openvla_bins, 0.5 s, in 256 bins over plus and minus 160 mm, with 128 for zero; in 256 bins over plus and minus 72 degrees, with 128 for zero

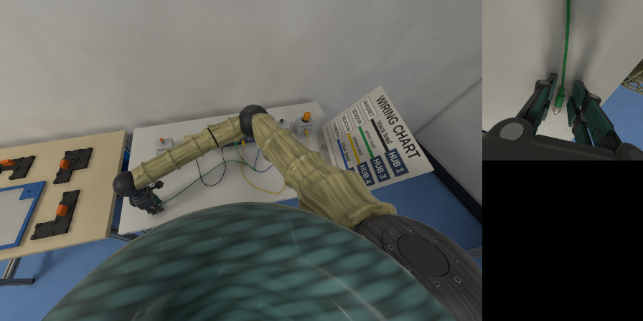R -381 206 790, 0 55 83, 45 75 -49, 28. Base. Head -14 57. Camera 798, 0 -55 -84

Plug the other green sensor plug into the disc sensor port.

128 130 130 128 128 128 5 128 128 128 128 128
